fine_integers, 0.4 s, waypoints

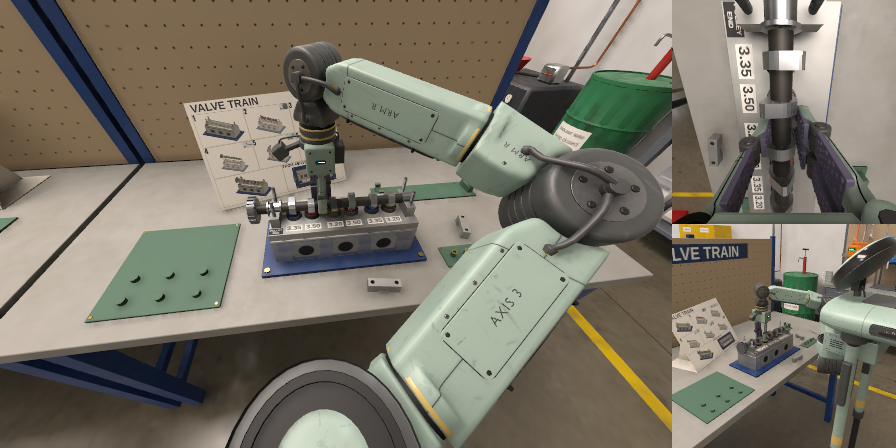R 635 -27 138, 0 0 -100, 100 0 0, 26. Base. Head -7 45. Camera 238 -10 459, 70 -9 -70, -12 -99 0
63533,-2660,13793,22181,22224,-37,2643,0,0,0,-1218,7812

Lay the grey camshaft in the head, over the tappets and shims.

63542,-2658,13848,22179,22223,-41,4164,-11,-5,0,-1207,7806
